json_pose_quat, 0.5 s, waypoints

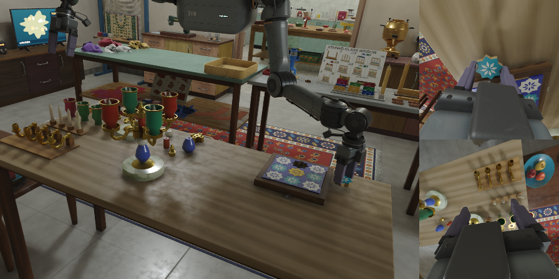R 405 -473 357, 31 -3 -95, -19 -98 -3, 94. L 341 607 46, 0 1 -100, 83 -56 0, 57. Base. Camera 1406 461 605, -86 -28 -42, -33 94 6
{"right": {"position": [0.405, -0.473, 0.357], "rotation": [0.001, 0.983, -0.096, 0.157], "gripper": 0.094}, "left": {"position": [0.341, 0.607, 0.046], "rotation": [0.003, -0.883, -0.469, -0.002], "gripper": 0.057}, "base": [0.000, 0.000, 0.000]}

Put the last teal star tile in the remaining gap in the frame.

{"right": {"position": [0.404, -0.473, 0.358]}, "left": {"position": [0.309, 0.519, 0.070], "rotation": [0.013, -0.870, -0.492, -0.017], "gripper": 0.052}}
